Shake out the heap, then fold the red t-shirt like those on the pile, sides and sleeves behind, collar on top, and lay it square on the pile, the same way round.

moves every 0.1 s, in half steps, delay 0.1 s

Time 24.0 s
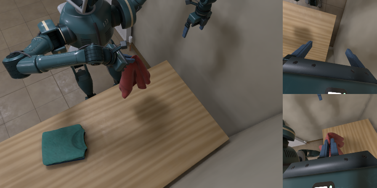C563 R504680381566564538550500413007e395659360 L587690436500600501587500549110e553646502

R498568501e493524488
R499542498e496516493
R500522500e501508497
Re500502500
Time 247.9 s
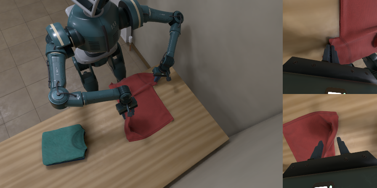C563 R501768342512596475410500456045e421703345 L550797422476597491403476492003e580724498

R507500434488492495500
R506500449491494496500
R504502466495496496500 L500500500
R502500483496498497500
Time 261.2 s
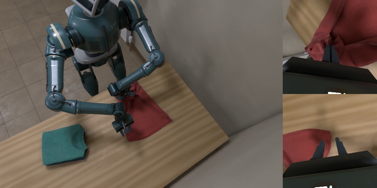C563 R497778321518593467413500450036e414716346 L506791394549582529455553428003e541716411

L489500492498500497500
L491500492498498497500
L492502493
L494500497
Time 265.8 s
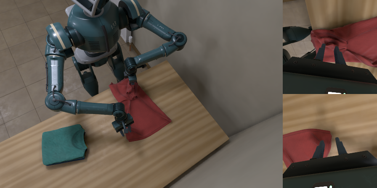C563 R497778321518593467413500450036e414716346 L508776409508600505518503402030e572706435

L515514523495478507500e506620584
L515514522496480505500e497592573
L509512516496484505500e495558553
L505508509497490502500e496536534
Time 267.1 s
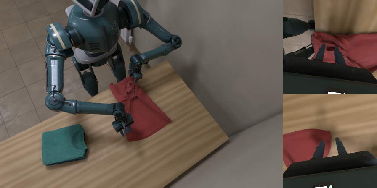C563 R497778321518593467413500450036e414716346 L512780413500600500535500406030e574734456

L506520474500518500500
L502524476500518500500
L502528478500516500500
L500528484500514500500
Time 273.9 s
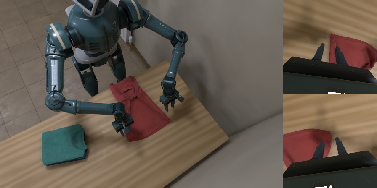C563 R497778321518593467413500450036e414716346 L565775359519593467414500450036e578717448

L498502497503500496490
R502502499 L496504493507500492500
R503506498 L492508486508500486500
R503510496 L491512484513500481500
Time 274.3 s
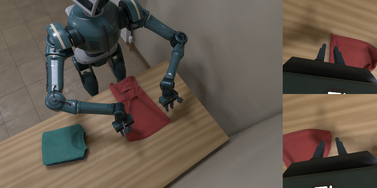C563 R498778321518593467413500450036e414716346 L564775358523593470414505450026e577717446

R503512496 L491516484515500478500
R504512495 L490516483517500477500
R504514495 L492518482516500475500
R504514495499498498500 L493518483518500474500
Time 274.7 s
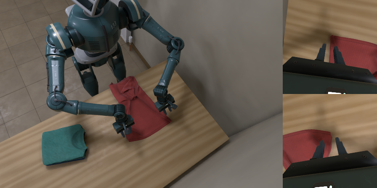C563 R498781320518593468413500450036e415717347 L562779354538590480416524452026e570717436

R504516495 L494520485518500474500
R506518494 L497520486518500474500
R506520494 L498524485516498475500
R506520494 L498526485516498475500
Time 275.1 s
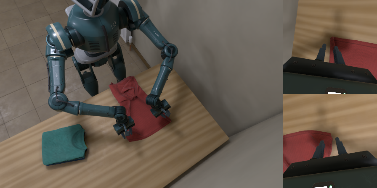C563 R499784319519593467414500450036e416719347 L561782351553584490422544455026e560718424

R505522493 L499526487516500475500
R505524493 L500526488516500475500
R503526494 L502526492515500478500
R503528494 L503522494513500481500
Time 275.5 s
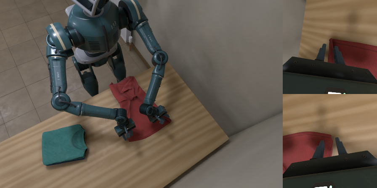C563 R501790317519593467414500450036e418721348 L561789347570572501434565462026e546722415

R503526496 L504520495507500487500
R503524498 L505516497
R502520499 L504512500
R501514497 L503510501
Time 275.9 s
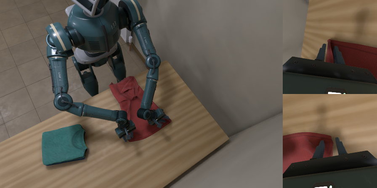C563 R501795317519593467414500449036e420724349 L562793347575566504439571464026e536726412

hold
R500502500
hold
hold
L504500500
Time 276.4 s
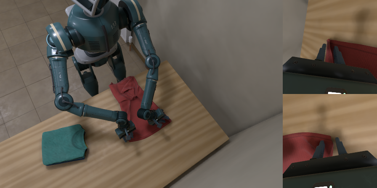C563 R501797316519593467414500450036e421725350 L563794347575566504439571464026e536727412

hold
L507502501501500502500
L508502502
L512502505
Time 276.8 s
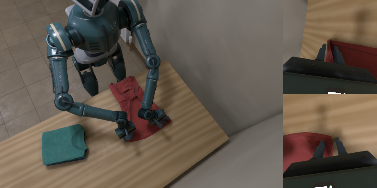C563 R501797316519593467414500450036e421725350 L564794347574567504439571465026e536727412

L512502505
L512502505
L511500503
L511500503
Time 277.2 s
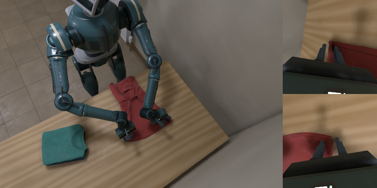C563 R501797316519593467414500450036e421725350 L566794348574567504439571465026e538727413

L509500504
L507500505
hold
L503500501
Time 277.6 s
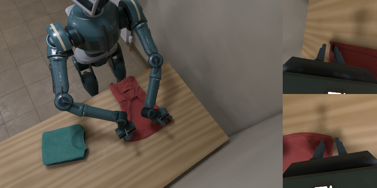C563 R501797316519593467414500450036e421725350 L568794349574567504438571465026e540726414

hold
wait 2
L500500500500500500474
hold
hold
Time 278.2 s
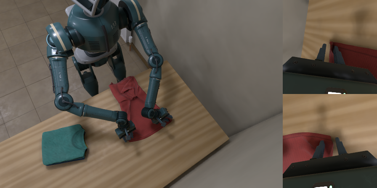C563 R501797316519593467414500450036e421725350 L568794349574567504439571465021e540726414

hold
hold
hold
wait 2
R502504499
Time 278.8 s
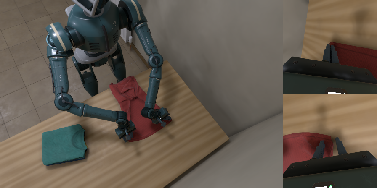C563 R501797316519593467414500450036e421725350 L568794349574567504439571465002e540726414

R503510496
R503512496
R501510497
hold
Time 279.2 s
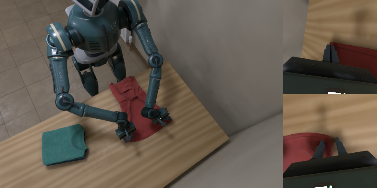C563 R502798316519592467414500450036e421725350 L568794349574567504439571465002e540726414

R500506500
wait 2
R498506501501500502495
hold
R499506498
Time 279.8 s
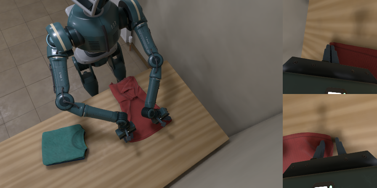C563 R502798316519593468414500449031e421725350 L568794349574567504439571465002e540726414

hold
R497506499500500500494
hold
R497508499
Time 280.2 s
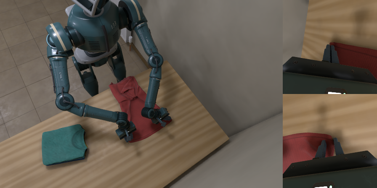C563 R502798316520593468414501449025e421726350 L568794349574567504439571465002e540726414

hold
R497506499499500503494
hold
R496508497
hold
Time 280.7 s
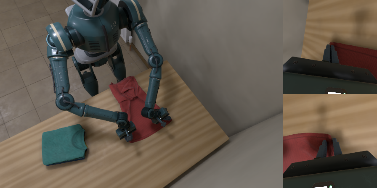C563 R502798316520593468414500449020e422726350 L568794349574567504439571465002e540726414

R497508499501502502495
hold
hold
hold
R496506500500500500495
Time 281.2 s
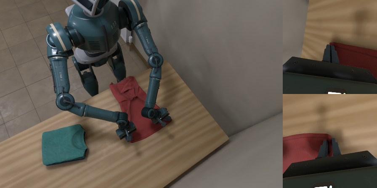C563 R502798316519593468414501450015e422726350 L568794349574567504439571465002e540726414

R496508500
hold
R497508499499500503500
R497508499499500503497
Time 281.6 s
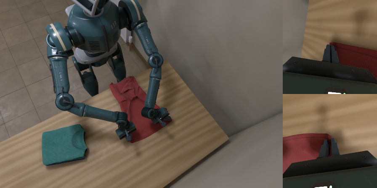C563 R502798316520592468414501450011e421726350 L568794349574567504439571465002e540726414

R497508499501500502497
hold
R495508498501500502497
hold
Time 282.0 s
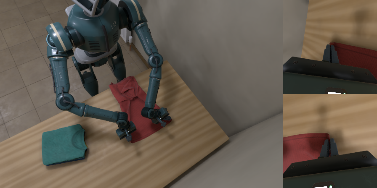C563 R502798316520593468414501450006e422726350 L568794349574567504439571465002e540726414

hold
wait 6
L497498499
L494496497499500503500
R497506499 L492492493497500504500
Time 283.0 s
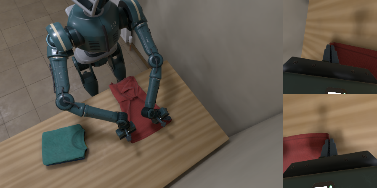C563 R502798316520593468414501449003e422726350 L568794349574567504439571465002e540726414

R496506497499500503500 L488490491496500505500
R496504497 L482490489496500505500
R496502497499502503500 L479492487497500506500
R498502497 L478494485496500509500
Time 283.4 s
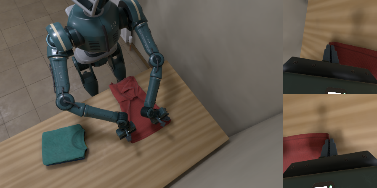C563 R502798316519593467414500449003e422725350 L565792347572569502436568463002e541725414

R501500497 L480494484492500511500
R501498497 L478496485491500512500
R501496497 L478498485492498514500
R503496496 L477500483492500514500
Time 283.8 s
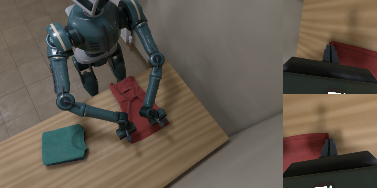C563 R502797315518593467413499450003e422725350 L561791344567575499431561460002e541723413

R503496498 L477502483492500514500
R503494498 L476506486492500514500
R503494498 L477510488492500514500
R503494498 L480514488492500514500
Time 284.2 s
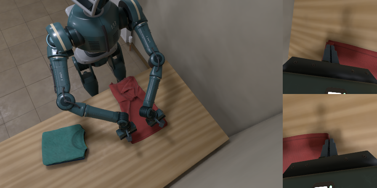C563 R502797315518593467413499450003e423725350 L556791341560580495426552457002e541723413

R503496496 L482514489492500511500
R503496496 L488510491495500507500
L492508493497500506500
hold
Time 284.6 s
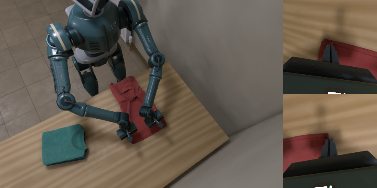C563 R503795314518593467413499450003e423724350 L552794338552585490422542454002e541724413

L498502501
hold
hold
L500500500500500500520
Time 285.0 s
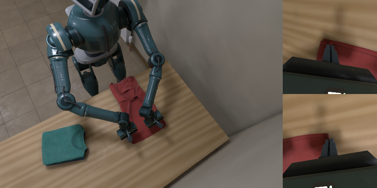C563 R503795314518593467413499450003e423724350 L551794338550586490421541454002e541724413

hold
hold
hold
hold
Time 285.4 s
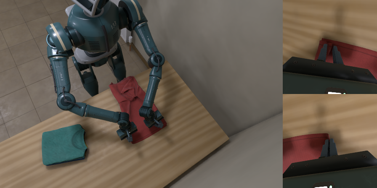C563 R503795314518593467413499450003e423724350 L551794338550586490421541454022e541724414

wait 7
L499500498
L496498497
L494496497
L491490496
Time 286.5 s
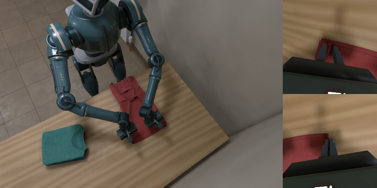C563 R503795314518593467413499450003e423724350 L551794338550586490421541454022e540724413

L491486496498502501500
L493482499499502503500
L498480501497500504500
L498478501496500505500
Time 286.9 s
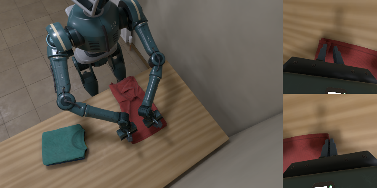C563 R503795314518593467413499450003e423724350 L549791338549586489420540454022e541723413

L497478504497500506500
L497478504
L499480503499500503500
L498484501497500504500
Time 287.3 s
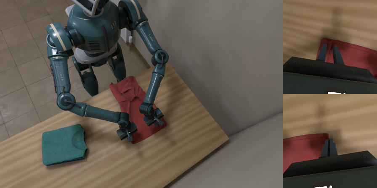C563 R503795314518593467413499450003e423724350 L548786338546588487419536453022e546721415

L501490502497498504514
R500498500 L505492504497496504500
R500496500 L508490507496494505500
R502492499 L513484511493488508500
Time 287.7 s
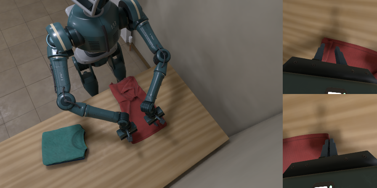C563 R503795314518593467413499450003e423724350 L549784339544589486419532451036e549719416

R502490499 L520480516491484512500
R504488500499498498500 L522478519488480516500
R504488500 L525478520487478517500
R505486502499500498500 L525480520485476518500
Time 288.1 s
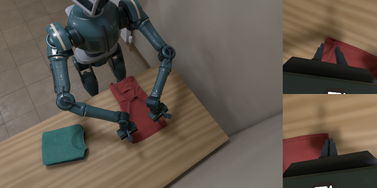C563 R504793314519592467414500449003e423723350 L553779342537592484424520439036e556718421

R505486502 L525482520486476520500
R507486501 L526484522487476519500
R507486501498500501500 L526488522488476516500
R508484502497500502500 L528490521490474515500
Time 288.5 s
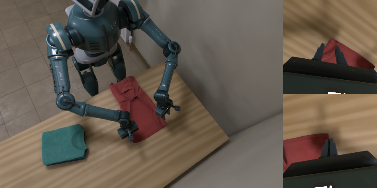C563 R505790314519592466414500450003e423722349 L559775347527594480434503425036e564718429

R512484505497500502500 L528492521493472516500
R515484506497500502500 L526492522493472516500
R516484507496500505500 L526492522493472516500
R518484508496500505500 L526492522493472516500
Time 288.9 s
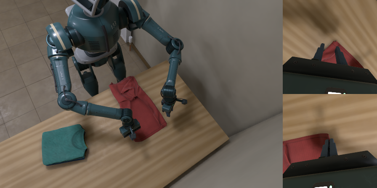C563 R508786315518592464414497450003e426721349 L565773351520596479451492413036e570719436

R521486509497500504500 L525496520493472516500
R518492508496500505500 L524498519493472516500
R519496510496498505500 L523498517493472513500
R523498512494498506500 L521498518497470511500
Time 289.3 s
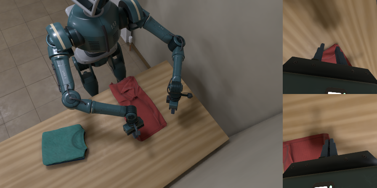C563 R512784317514591461414492450003e431719350 L570772356514597478473482405036e573720442

R526500513491500508500 L518500515500470509500
R528502514491500508500 L520502514500468509500
R528502514492500509500 L520500514500468509500
R529504516492500509500 L517500513499468507500
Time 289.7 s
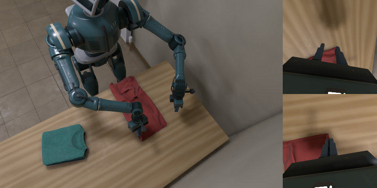C563 R517784320510590456415485450003e439719353 L575772359511597480497480402036e575720445

R529504516491500508500 L513500511499470507500
R528508517492500509490 L511500508499472507500
R527512515492498509500 L509500504499472507500
R527520515493498508500 L506502503498474505500
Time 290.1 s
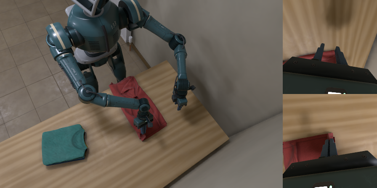C563 R524785323503587451416476451003e449719358 L578772361510598482520480404036e575721446

R527526515493500508500 L505502504498476505500
R524528514492500507500 L504502503500478504500
R520526512494500506500 L503502501500482504500
R516520507496500505500 L500502500499486503500
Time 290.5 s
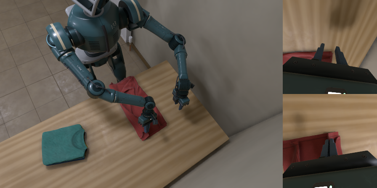C563 R529791326498585447418468452003e458722366 L579773361509598483537481409036e575721446

R511516508 L501500502498490501500
R506508503498498501500 L500500500500494500500
hold
R500500500
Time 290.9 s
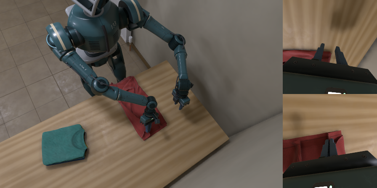C563 R531794327497584445419466452003e463724372 L579773362510598484543481412036e575722446

hold
R500500500500502500519
hold
hold
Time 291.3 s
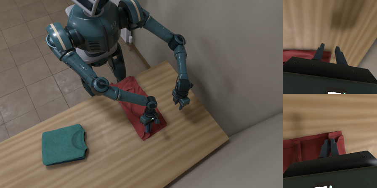C563 R531794327497584445419466453012e463724372 L579773361510598484543481412036e575722446

hold
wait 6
R501500502
hold
hold
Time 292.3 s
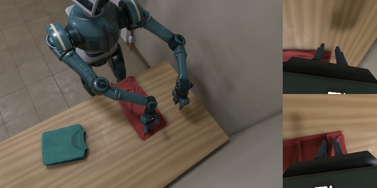C563 R531794327497584445419466453022e463724372 L578773361510598484543481412036e575722446

R503498501
R506494503
R507490505
R507488505
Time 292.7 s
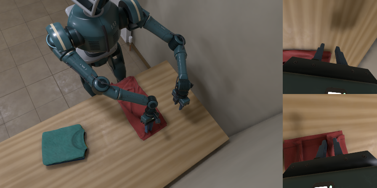C563 R532793328497584446419466453022e464724373 L578773361510598484543481412036e575722446

R505484504
R499480503503502498500
R497478502
R499478503503500498500
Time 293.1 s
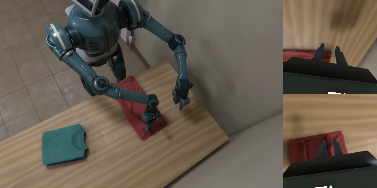C563 R533789329497585447418467453022e464722372 L579773361510598484543481412036e575722446

R499478503503500498500
R497480502503500496500
R497486502
R496490500502502499516 L500500500500500500503
